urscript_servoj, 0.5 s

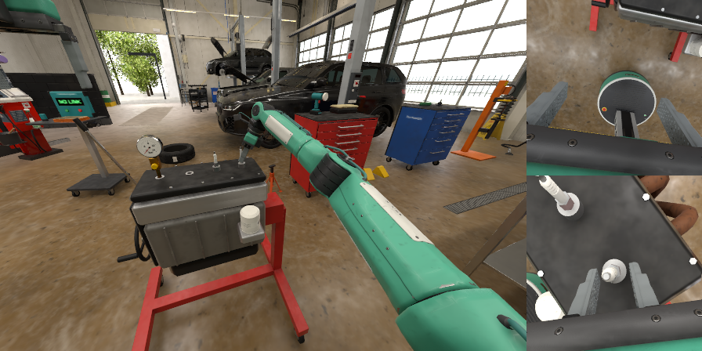R joints 96 14 -64 32 89 -91 -45, 848 -171 44, 18 40 -90, 90 -43 -1, 37. L joints 148 16 -135 50 144 -111 22, 615 236 336, 0 0 -100, 0 -100 0, 110. Torso joints 447. Camera 143 -28 336, 84 -28 -47, -32 -95 0
servoj([1.6680, 0.2477, -1.1223, 0.5567, 1.5491, -1.5850, -0.7937]) # right
rq_move(170) # right
servoj([2.5791, 0.2859, -2.3503, 0.8731, 2.5128, -1.9412, 0.3762]) # left
rq_move(0) # left
set_torso([0.447])

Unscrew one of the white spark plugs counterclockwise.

servoj([1.6829, 0.3651, -1.2926, 0.9490, 1.3603, -1.4502, 0.2455]) # right
servoj([2.5783, 0.2838, -2.3498, 0.8657, 2.5126, -1.9459, 0.3735]) # left
set_torso([0.446])
